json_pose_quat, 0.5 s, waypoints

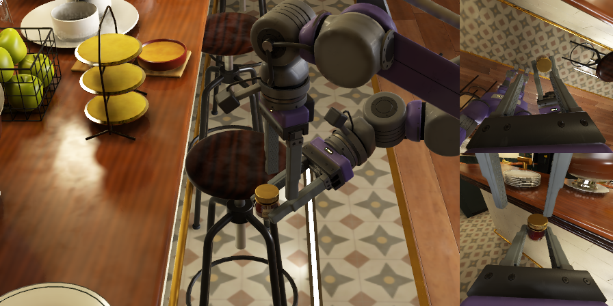R 512 -114 23, 78 53 -32, 56 -83 0, 38. L 491 -102 88, 0 0 -100, 42 -91 1, 56. Camera 511 770 761, 5 -81 -58, -100 -4 -3
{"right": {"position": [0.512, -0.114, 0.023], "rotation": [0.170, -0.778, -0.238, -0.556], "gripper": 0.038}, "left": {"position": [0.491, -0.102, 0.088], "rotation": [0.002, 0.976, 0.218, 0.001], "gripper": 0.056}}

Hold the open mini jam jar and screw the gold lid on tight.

{"right": {"position": [0.588, -0.155, 0.030], "rotation": [0.154, -0.785, -0.215, -0.561], "gripper": 0.000}, "left": {"position": [0.421, -0.064, 0.112]}}
